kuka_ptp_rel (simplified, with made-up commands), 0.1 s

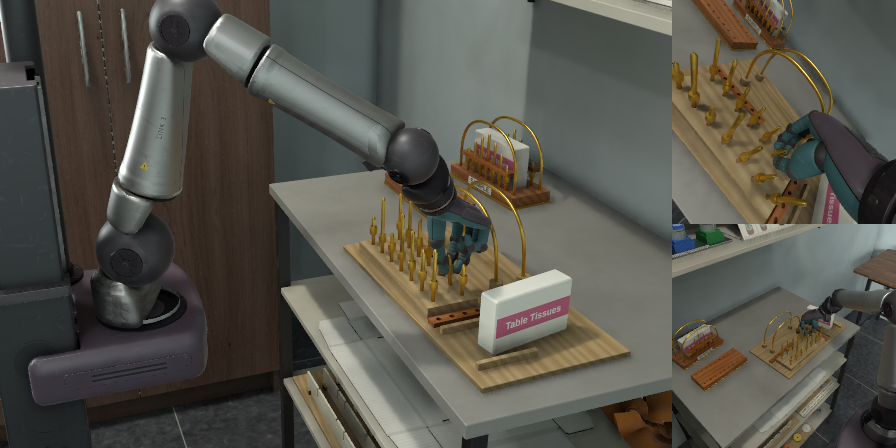R joints 22 17 -8 101 45 47 -80, 517 -143 63, 0 0 -100, 92 39 0, 6, tips 15 35 125, 24 57 126, 7 56 126, -10 40 66, -22 39 59. Torso joints 503. Base. Camera -50 -1226 668, 30 86 -41, 94 -33 0

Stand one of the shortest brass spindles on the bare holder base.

PTP_REL {A1 -0.02, A2 -0.09, A3 -0.04, A4 -0.12, A5 -0.13, A6 0.16, A7 0.18}
GRIP(0.0)
SET_thumb({thumb_x 0.0, thumb_y 2.0, thumb_z -0.5})
SET_index({index_x 0.1, index_y -1.2, index_z 0.0})
SET_middle({middle_x -0.5, middle_y -1.0, middle_z -0.1})
SET_little({little_x 0.0, little_y 0.0, little_z -1.0})
